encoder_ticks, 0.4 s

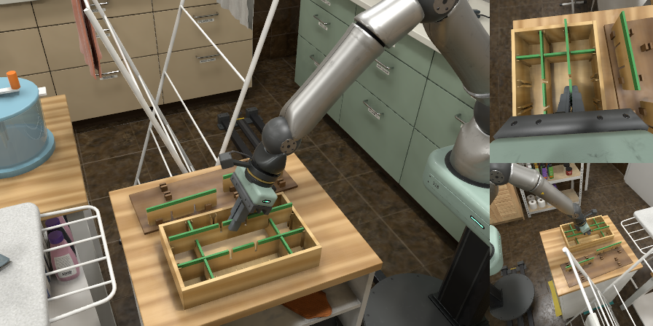R joints 8 38 4 101 0 14 -5, 666 -50 70, 45 0 -89, -1 -100 0, 3. Torso joints 526. Camera 916 617 787, -30 -73 -61, -93 38 0
2144,2475,2095,3200,2043,2211,1993,3,526

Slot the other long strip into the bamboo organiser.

2143,2504,2093,3203,2042,2179,1993,0,526
